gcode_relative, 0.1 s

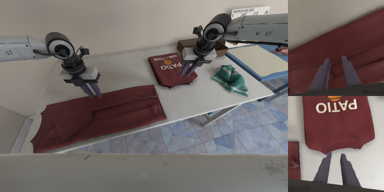R 563 -232 934, 26 0 -97, 0 -100 0, 25. L 434 253 901, 0 0 -100, 0 -100 0, 32. Base. Head 0 55. Camera 143 0 1312, 57 0 -82, 0 -100 0

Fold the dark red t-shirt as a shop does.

M100 (base) 12.5 -0.1 1.8
